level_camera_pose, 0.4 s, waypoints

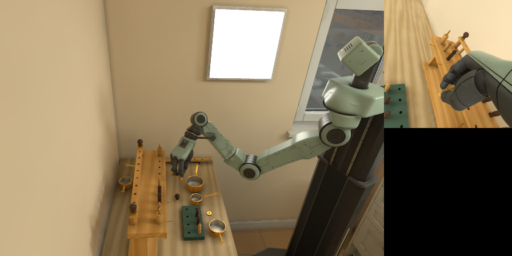R -3 846 1026, -6 100 -7, -58 -9 -81, 3, tips 19 46 147, 31 67 149, 7 70 149, -14 52 67. Base. Camera 1147, 3 51 86, 100 -5 0
R499712507494600493442491419003t500500500i500500500m500500500r500500500 B500500500

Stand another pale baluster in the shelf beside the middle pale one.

R480700505498600497424496436000t502517494i497491497m501491496r499500499
